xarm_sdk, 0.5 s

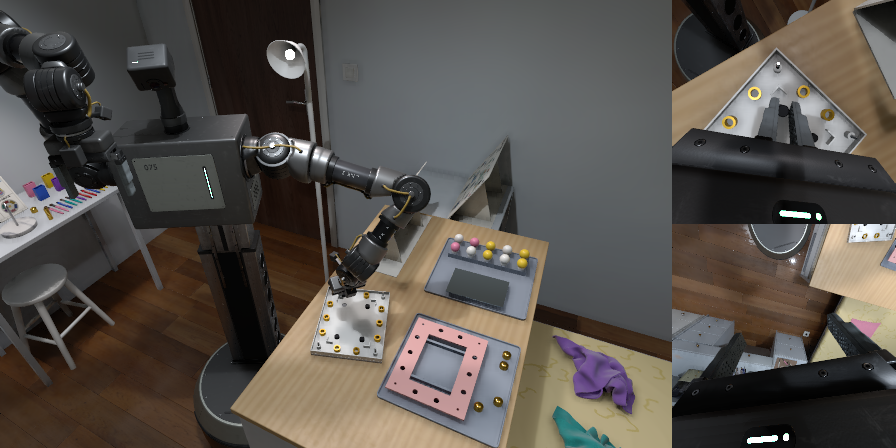R 383 -51 672, 0 0 -100, 0 100 0, 110. L 104 420 74, -45 -16 -88, -33 94 0, 15. Base. Camera 1132 460 1100, -81 -4 -59, 0 100 -6
right.set_servo_cartesian([383.1, -50.5, 671.6, -180.0, 0.0, -180.0])
right.set_gripper_position(850)
left.set_servo_cartesian([104.2, 419.6, 74.4, -179.8, -28.4, -160.8])
left.set_gripper_position(115)
base.move(0.0, 0.0, 0.0)

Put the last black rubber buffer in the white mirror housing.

right.set_servo_cartesian([383.4, -50.6, 671.5, -180.0, 0.0, -180.0])
left.set_servo_cartesian([104.4, 419.0, 33.2, -179.9, -28.7, -160.8])
left.set_gripper_position(78)
